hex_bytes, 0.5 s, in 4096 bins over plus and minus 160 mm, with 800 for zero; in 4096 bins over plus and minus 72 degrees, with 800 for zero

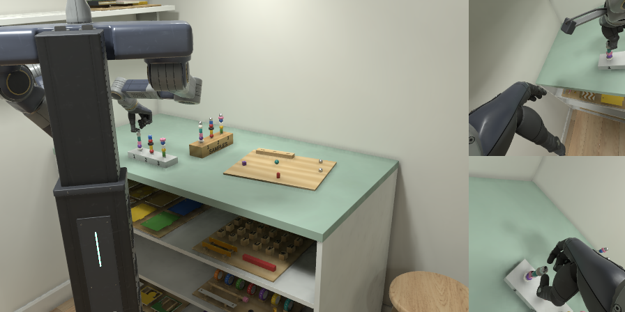R -403 567 1786, 1 100 3, 36 -3 93, 12, tips 17 28 106, 17 66 108, 6 43 74, -10 41 65, -22 40 59. L -642 465 1595, 0 100 0, 17 0 -99, 96, tips 15 12 123, 21 -106 124, 4 -106 125, -13 -107 122, -28 -104 102. Base. Camera 683, -1 36 93, 100 2 0

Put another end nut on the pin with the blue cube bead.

4808B46837FC7FF86DDFA8008008008008008008008008008008008007FA7F38107FC800801800800800000800800800800800800800800800800800800800800800800800800
